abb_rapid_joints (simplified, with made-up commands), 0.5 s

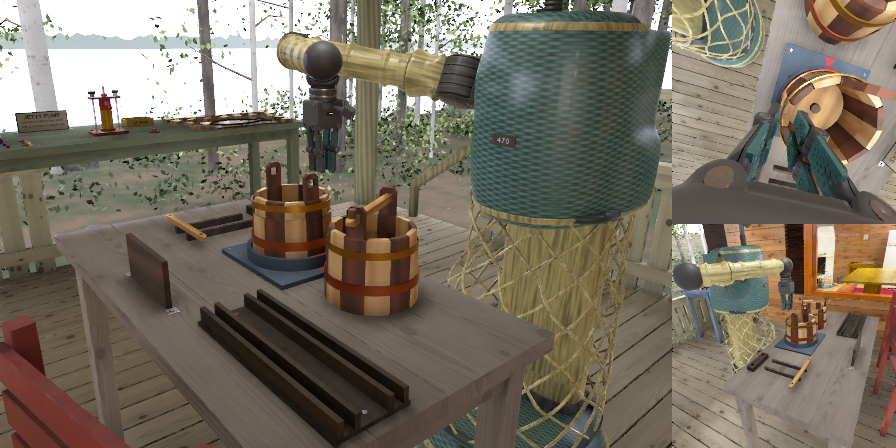R joints 112 68 74 134 -82 -88 -23, 524 -276 1001, 0 0 -100, 100 -4 0, 20. Torso joints 624. Base. Camera 1326 687 1271, -63 -71 -32, -75 66 1
MoveAbsJ [111.6,68.3,74.2,133.9,-81.5,-87.8,-23.1], v10, fine, tool0;
g_MoveTo 20.0;
Set_torso [623.8];
Set_base [0.0,0.0,0.0];

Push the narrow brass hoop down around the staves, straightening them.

MoveAbsJ [111.9,68.2,75.1,133.7,-80.6,-88.7,-23.2], v20, fine, tool0;
